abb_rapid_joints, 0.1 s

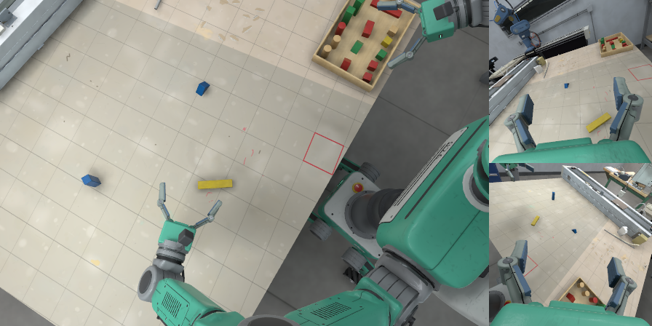R joints 121 63 95 141 84 50 42, 395 -135 391, 60 64 -49, 76 -65 8, 116. L joints 151 31 -27 105 66 -77 27, 490 401 279, 45 -87 -22, -89 -41 -17, 116. Torso joints 229. Base. Camera 344 380 1120, 12 -13 -98, -74 -67 0
T_ROB_R: MoveAbsJ [120.7,62.7,94.6,140.9,83.8,50.2,41.6], vmax, fine, tool0;
T_ROB_R: g_MoveTo 116.0;
T_ROB_L: MoveAbsJ [151.4,31.3,-26.7,105.2,66.4,-77.5,26.6], vmax, fine, tool0;
T_ROB_L: g_MoveTo 116.0;
Set_torso [228.5];
Set_base [0.0,0.0,0.0];

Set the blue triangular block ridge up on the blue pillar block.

T_ROB_R: MoveAbsJ [120.9,63.3,94.8,141.3,84.1,50.2,41.4], vmax, fine, tool0;
T_ROB_L: MoveAbsJ [152.0,31.1,-26.9,105.9,66.5,-77.3,26.3], vmax, fine, tool0;
Set_base [40.6,17.8,-3.2];
